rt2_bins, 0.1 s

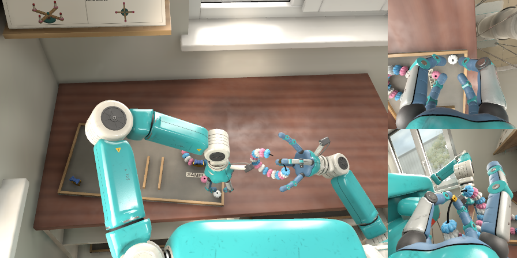R 343 -104 225, -16 89 42, 38 45 -81, 6, tips 0 -9 123, 76 0 122, 0 10 123, -76 0 122. L 345 57 82, -5 -14 -99, -79 -59 13, 33, tips 0 23 123, 23 0 123, 0 -23 123, -23 0 123. Base. Camera -138 196 1080, 57 -5 -82, -3 -100 4

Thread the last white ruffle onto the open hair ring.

0 128 128 128 128 128 128 255 128 128 128 128 128 128 128 128 128 128 128 128 128 129 123 136 124 130 189 128 128 128 128 128 128 128 128 128 128 128 128 128 128 128
